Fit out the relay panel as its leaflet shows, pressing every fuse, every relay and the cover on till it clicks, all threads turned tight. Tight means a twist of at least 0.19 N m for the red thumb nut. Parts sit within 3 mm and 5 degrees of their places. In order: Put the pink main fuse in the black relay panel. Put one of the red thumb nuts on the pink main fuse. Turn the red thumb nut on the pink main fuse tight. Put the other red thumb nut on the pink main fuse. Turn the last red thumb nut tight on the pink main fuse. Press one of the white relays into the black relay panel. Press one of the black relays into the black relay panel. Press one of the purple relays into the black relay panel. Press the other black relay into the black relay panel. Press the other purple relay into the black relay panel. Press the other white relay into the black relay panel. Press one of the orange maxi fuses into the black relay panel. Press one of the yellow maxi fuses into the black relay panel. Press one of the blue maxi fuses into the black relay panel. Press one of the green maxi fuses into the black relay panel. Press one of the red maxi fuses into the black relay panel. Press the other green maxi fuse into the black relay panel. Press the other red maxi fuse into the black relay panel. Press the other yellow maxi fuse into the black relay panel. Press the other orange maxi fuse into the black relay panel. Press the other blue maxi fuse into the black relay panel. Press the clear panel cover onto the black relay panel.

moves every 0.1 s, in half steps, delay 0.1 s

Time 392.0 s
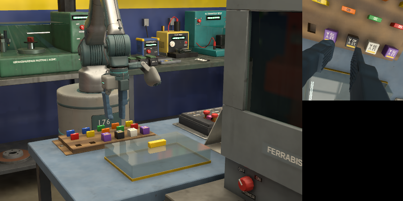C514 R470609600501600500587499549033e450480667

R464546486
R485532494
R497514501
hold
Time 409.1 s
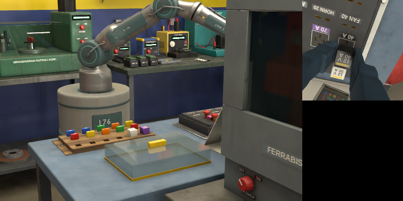C514 R600612666500600500587500549027e517511694

hold
R495498501
R494502503
R494504503
R495508501
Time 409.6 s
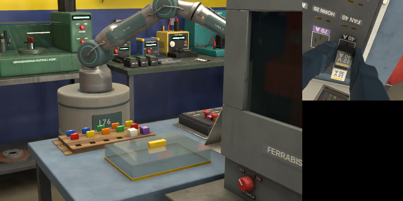C514 R600613666500600500587500549027e517510694

R495510501
R497510501
R497508501
R496508502
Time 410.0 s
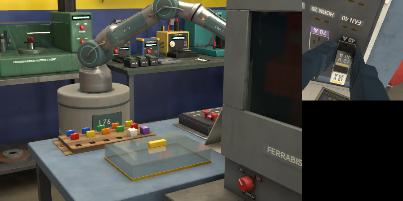C514 R600615666500600500587500549027e517511693

R496510502
R496514502
R496516502
R496518502
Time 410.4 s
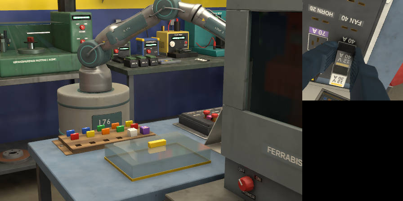C514 R600616666500600499587500549027e518512693

R496522502
R496524502
hold
R496518502
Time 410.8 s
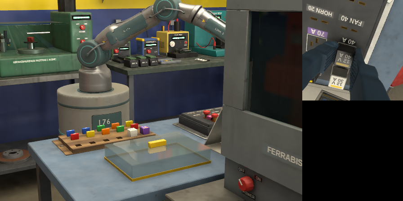C514 R599617666500600499587500549027e518513693

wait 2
R496508502500500500500
R496500502500502500510
R496498502500502500506
R495496501500500500500
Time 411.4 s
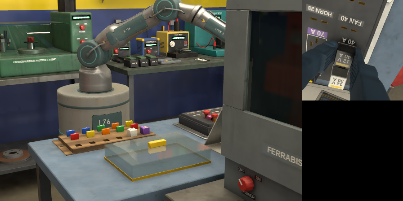C514 R600618666499600499588501548037e518513694

R495496501
hold
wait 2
R497490501
R499478502
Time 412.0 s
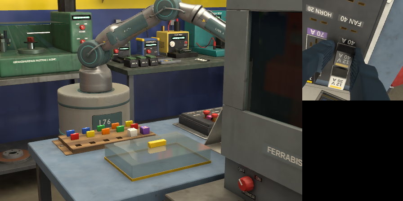C514 R599618666500600499588501548033e518512694

R499452502
R494434499
R463436484
R429452467
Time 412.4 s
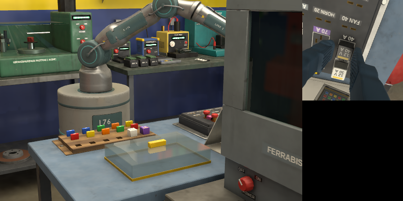C514 R599608666500600499588501548033e514506694

R397472451
R382486444
R376496443
R376498443
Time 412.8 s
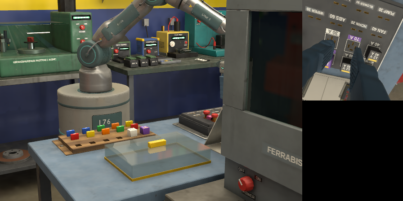C514 R578604656500600499588500548033e500492690

R377500441
R375500440
R377500441
R377498441
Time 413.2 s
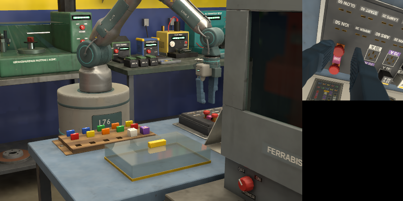C514 R554604644500600499587500548033e487484686

R377498441
R374500442
R375500440502500501500
R375502440
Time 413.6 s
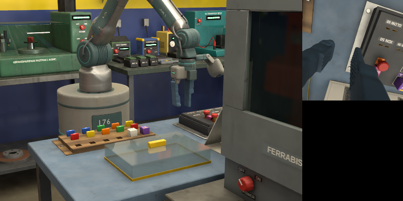C514 R529605633500600499587500549033e474479682

R380508441
R386518446
R407536456
R434550470
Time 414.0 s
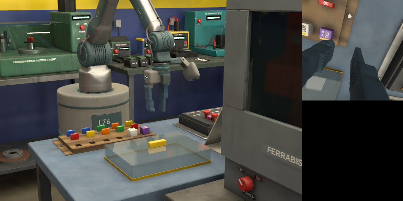C514 R506607621501600501587499548033e465478676

R466548483
R487534495
R497516501
hold
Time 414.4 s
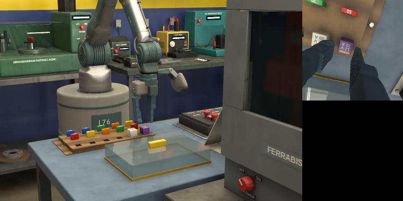C514 R499616618500600500587500548033e466481671

hold
hold
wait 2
R501496503
hold
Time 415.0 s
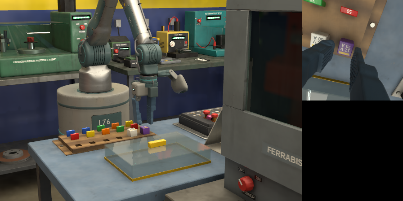C514 R499617618500600500587500548033e466481671

hold
R500498500
hold
R499498502
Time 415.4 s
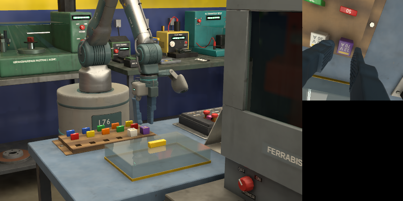C514 R500616618500600500587500548033e466481671

R498500503
R497502505
R497506505
R498506503
